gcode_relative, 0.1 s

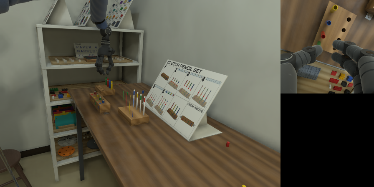R 796 263 136, -6 -5 -100, -98 -16 7, 20, tips 0 -22 176, 15 20 178, -15 20 178. Base. Camera 178 -846 412, 62 72 -32, 77 -64 5

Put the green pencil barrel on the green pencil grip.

G91 G1 X4.4 Y5.5 Z-2.6 A0.0 B0.0 C0.0 S19.8
